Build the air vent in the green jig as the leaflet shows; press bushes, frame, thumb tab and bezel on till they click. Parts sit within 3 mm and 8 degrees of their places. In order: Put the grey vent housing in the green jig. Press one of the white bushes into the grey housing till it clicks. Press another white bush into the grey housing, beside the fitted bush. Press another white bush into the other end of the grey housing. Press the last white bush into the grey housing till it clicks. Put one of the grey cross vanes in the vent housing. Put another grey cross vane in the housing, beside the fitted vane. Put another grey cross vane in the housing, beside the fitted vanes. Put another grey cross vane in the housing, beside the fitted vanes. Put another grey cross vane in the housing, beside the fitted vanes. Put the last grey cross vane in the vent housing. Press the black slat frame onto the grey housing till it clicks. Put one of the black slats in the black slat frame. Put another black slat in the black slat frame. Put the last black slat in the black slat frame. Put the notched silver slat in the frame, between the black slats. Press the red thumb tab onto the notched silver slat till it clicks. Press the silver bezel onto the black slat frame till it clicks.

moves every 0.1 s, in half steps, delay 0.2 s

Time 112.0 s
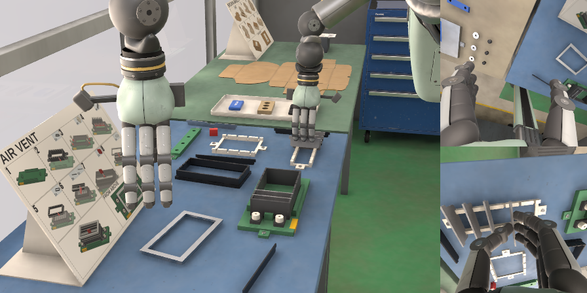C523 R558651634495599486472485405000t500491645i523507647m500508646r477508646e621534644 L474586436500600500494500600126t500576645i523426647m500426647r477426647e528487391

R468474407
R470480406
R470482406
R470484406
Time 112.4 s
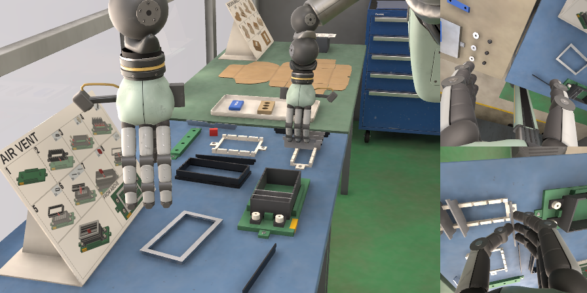C523 R552645618496599486472486405000t500491645i523507647m500507646r477508646e615533644 L473586436500600500494500600126t500576645i523426647m500426647r477426647e527487391

R468486407e420496488
R469488408
R469488408
R470490404
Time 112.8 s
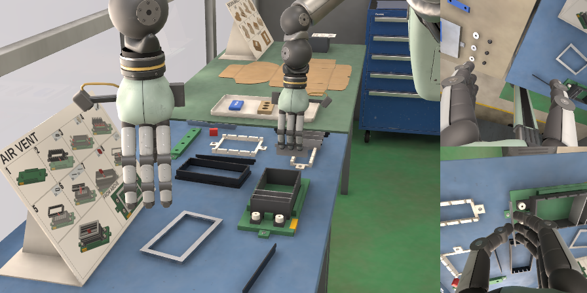C523 R543642594496599486472486405000t500491645i523507647m500507646r477508646e600533642 L473585436500600500494500600126t500576645i523426647m500426647r477426647e527486391

R470492406
R471494410500498502500e410502460
R472498416
R477500429
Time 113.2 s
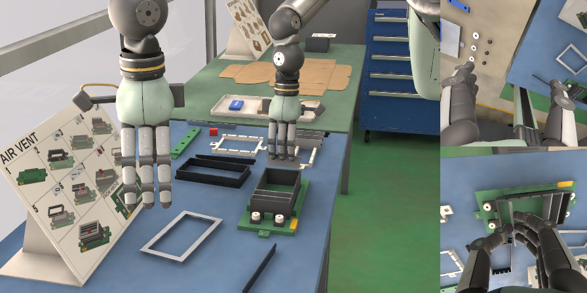C523 R535640574496599486472486405000t500491645i523507647m500507646r477508646e582535637 L473586436500600500494500600126t500576645i523426647m500426647r477426647e527486391

R482506444498500500500
R488512464
R497516484
R502514498
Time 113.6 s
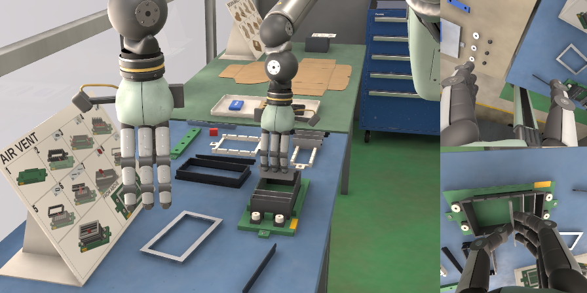C523 R530641559495599486473485405000t500491645i523507647m500507646r477508646e566537628 L473586435500600500494500600126t500576645i523426647m500426647r477426647e527486391

hold
hold
hold
R502500500
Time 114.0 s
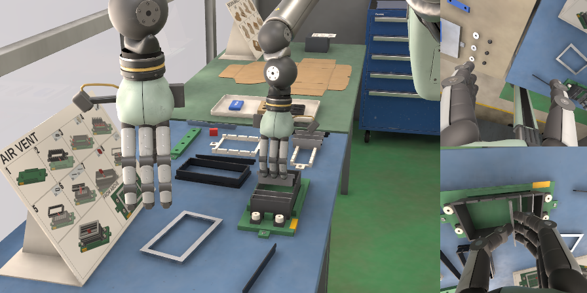C523 R529644558495599486473485405000t500491645i523507647m500507646r477508646e564539627 L473586436500600500494500600126t500576645i523426647m500426647r477426647e527486391

R502500502
R505500503502502498500
R505506503
R502518502
R502524502
R502522500
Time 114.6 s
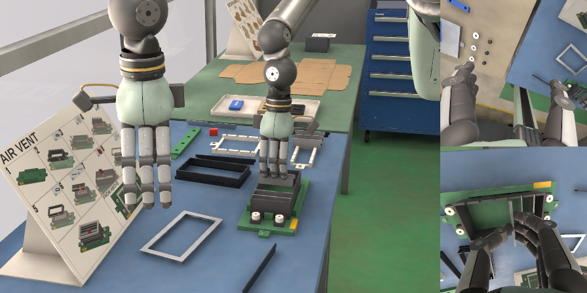C523 R530645559496599487472486405000t500491645i523507647m500507646r477508646e564539626 L473586435500600500494500600126t500576645i523426647m500426647r477426647e527486391

R502516500
R502510500
R502508502
R502508502
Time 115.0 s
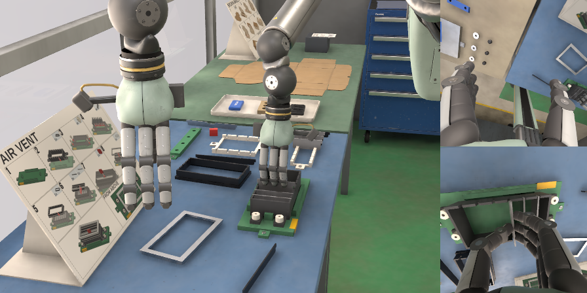C523 R530649559496599487472486405000t500491645i523507647m500507646r477508646e564542625 L473586435500600500494500600126t500576645i523426647m500426647r477426647e527486391

R502510500
R502512500
R502508500
hold
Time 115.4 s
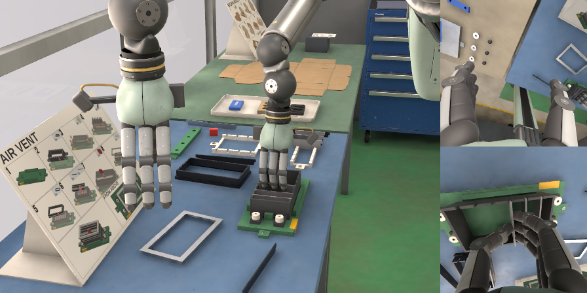C523 R530652559496599487472486405000t500491645i523507647m500507646r477508646e563544625 L473586435500600500494500600126t500576645i523426647m500426647r477426647e527486391

R502500502
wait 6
R502498502t500504498i500497499m500498499r500498499
Rt500499500i500499500m500499500r500499500
Ri500501500m500501500r500501500
Ri500501500m500501500r500501500
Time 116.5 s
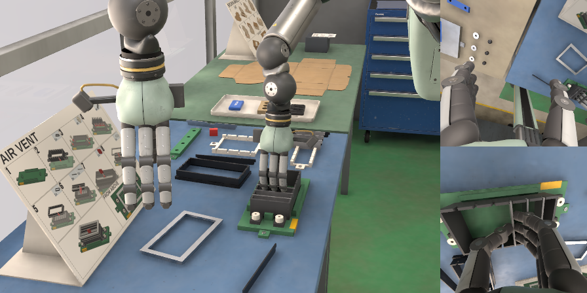C523 R530653559496599487472486405000t500491645i523507647m500507646r477508646e564544625 L473586435500600500494500600126t500576645i523426647m500426647r477426647e527486391

R502498502t500499500i500502500m500502500r500502500
R502494502
R504484501t500495500i500505500m500505500r500505500e496486499
R505474503i500505500
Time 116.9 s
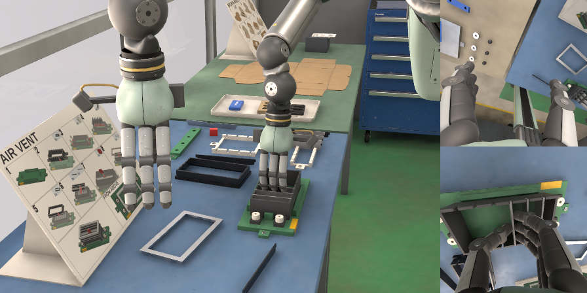C523 R530653559496599487472486405002t500489645i523509647m500509647r477509647e564544625 L473586435500600500494500600126t500576645i523426647m500426647r477426647e527486391

R510470518m500504500
R517472541
R526478568
R532484587
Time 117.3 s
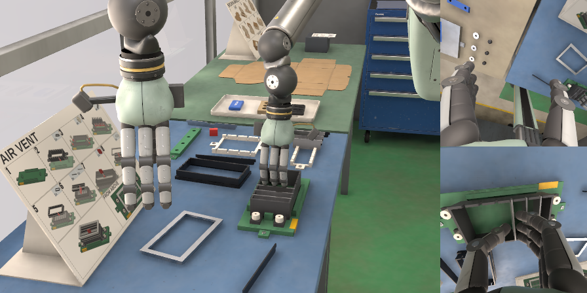C523 R530648560496599487472486405011t500485645i523513647m500513647r477513647e565541627 L473586435500600500494500600126t500576645i523426647m500426647r477426647e527486391

R536490595
R537494599e586478539
R536498597
R535500597
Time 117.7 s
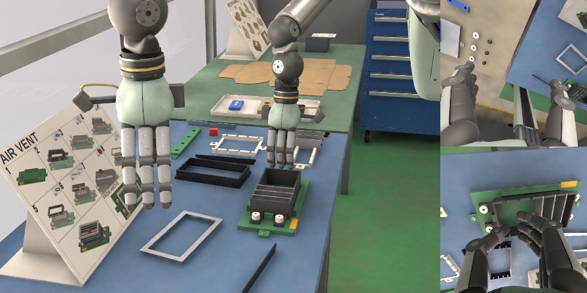C523 R537645578496599487472486405012t500484645i523514647m500514647r477514647e582537637 L473586436500600500494500600126t500576645i523426647m500426647r477426647e527486391

R534502595
R535502597
R535504599
R537506599
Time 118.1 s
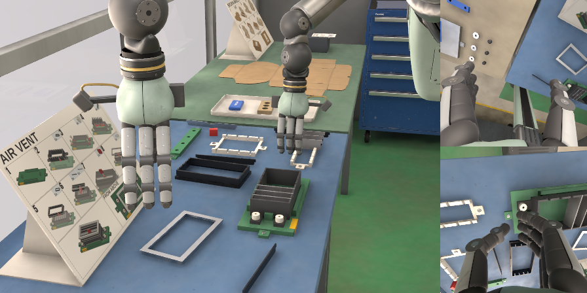C523 R545645599496599486472486405012t500484645i523514647m500514647r477514647e602534643 L473586436500600500494500600126t500576645i523426647m500426647r477426647e527486391

R536508597
R534510593
R533510589
R529508582
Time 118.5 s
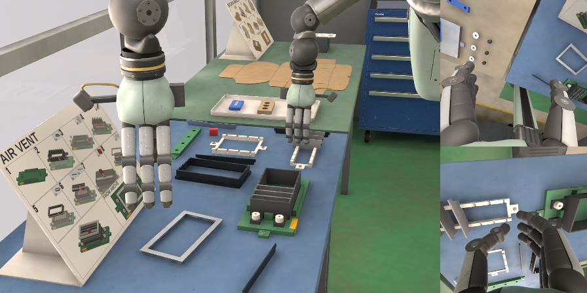C523 R553646621496599486472486405012t500484645i523514647m500514647r477514647e617533644 L474586436500600500494500600126t500576645i523426647m500426647r477426647e527486391

R524508568
R521510553
R516510536
R509508523e492496502
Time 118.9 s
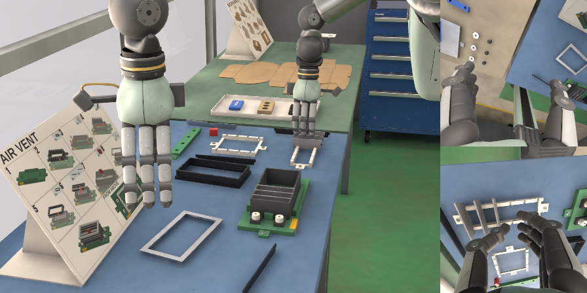C523 R560648639496599486472485405012t500484645i523514647m500514647r477514647e623534643 L474586436500600500494500600126t500576645i523426647m500426647r477426647e527486391

hold
R502498502
hold
hold
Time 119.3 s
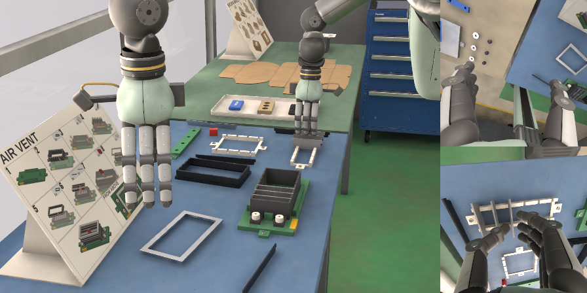C523 R562650646496599486472486405012t500484645i523514647m500514647r477514647e623533643 L473586436500600500494500600126t500576645i523426647m500426647r477426647e527486391

hold
hold
R500498498
R499498496
hold
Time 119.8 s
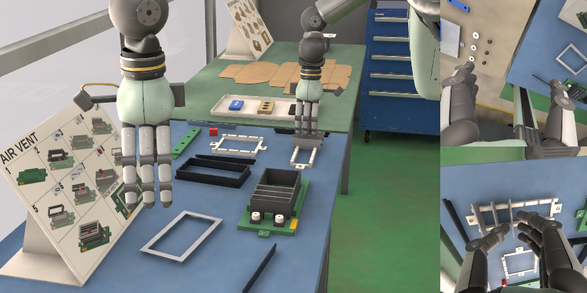C523 R562650645496599487472486405012t500484645i523514647m500514647r477514647e623533643 L474586436500600500494500600126t500576645i523426647m500426647r477426647e527486391

hold
hold
R502508500
R502516500498498500500
R502522498
